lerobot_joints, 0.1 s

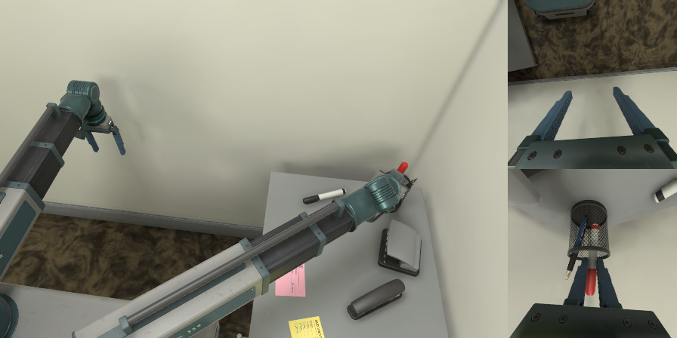R joints 51 115 62 27 -42 -28, 581 -712 844, 70 -39 -60, 54 84 8, 16. L joints 0 100 100 0 -90 0, 652 169 748, 0 0 -100, 0 100 0, 80. Torso joints 498. Camera -89 -403 1669, 62 8 -78, 13 -99 1
{"right_j1.pos": 51.0, "right_j2.pos": 115.3, "right_j3.pos": 62.0, "right_j4.pos": 26.5, "right_j5.pos": -41.8, "right_j6.pos": -27.8, "right_grip.pos": 20, "left_j1.pos": 0.0, "left_j2.pos": 100.4, "left_j3.pos": 100.4, "left_j4.pos": 0.0, "left_j5.pos": -90.0, "left_j6.pos": 0.0, "left_grip.pos": 100, "t1.pos": 497.7}

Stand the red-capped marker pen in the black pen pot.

{"right_j1.pos": 51.0, "right_j2.pos": 123.4, "right_j3.pos": 70.4, "right_j4.pos": 25.3, "right_j5.pos": -46.1, "right_j6.pos": -25.6, "right_grip.pos": 12, "left_j1.pos": 0.0, "left_j2.pos": 100.4, "left_j3.pos": 100.4, "left_j4.pos": 0.0, "left_j5.pos": -90.0, "left_j6.pos": 0.0, "left_grip.pos": 100, "t1.pos": 497.6}
